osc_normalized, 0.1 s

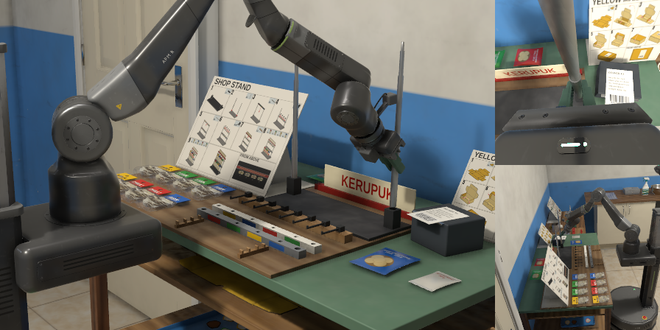R 708 -268 165, 71 1 -71, 1 -100 0, 15. Base. Camera -607 -1383 617, 60 76 -26, 78 -62 1

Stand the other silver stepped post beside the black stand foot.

[0.006, -0.001, -0.020, 0.000, 0.000, 0.000, 0.99, 0.000, 0.000, 0.000]
